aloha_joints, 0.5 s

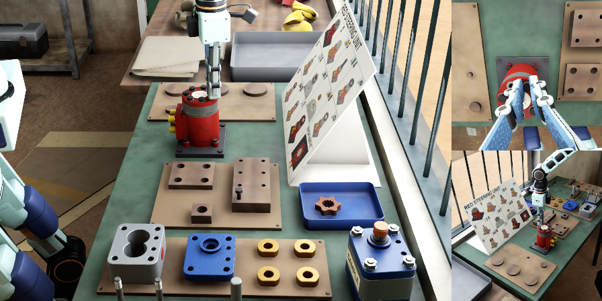R joints -5 30 -2 104 2 46 2, 513 31 969, -1 1 -100, 0 -100 -1, 12. Torso joints 400. Base. Camera 314 -1095 1527, 16 83 -53, 98 -21 -2
[-0.086, 0.532, -0.034, 1.810, 0.035, 0.809, 0.033, 0.09, 0.400, 0.000, 0.000, 0.000]

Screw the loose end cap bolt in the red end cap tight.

[-0.202, 0.537, -0.189, 1.812, 0.138, 0.808, 0.473, 0.20, 0.400, 0.000, 0.000, 0.000]
